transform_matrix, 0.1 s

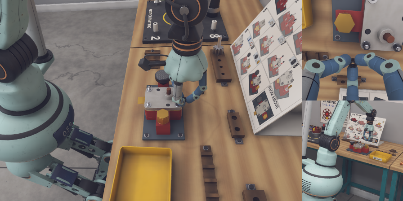R 451 -45 933, 0 1 -100, 33 95 1, 8, tips 0 -11 146, 11 6 146, -11 6 147. Base. Camera 467 -460 1359, -16 67 -72, 98 17 -7
matrix: -0.945 0.326 -0.004 0.451 0.326 0.945 0.009 -0.045 0.007 0.007 -1.000 0.933; gripper: 0.008; thumb: 0.000 -0.011 0.146; index: 0.011 0.006 0.146; middle: -0.011 0.006 0.147
base: 0.000 0.000 0.000

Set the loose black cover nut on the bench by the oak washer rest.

matrix: -0.701 0.713 0.006 0.493 0.713 0.701 0.004 -0.051 -0.002 0.007 -1.000 0.926; gripper: 0.000; thumb: 0.000 -0.003 0.142; index: 0.002 -0.001 0.141; middle: 0.001 0.000 0.140
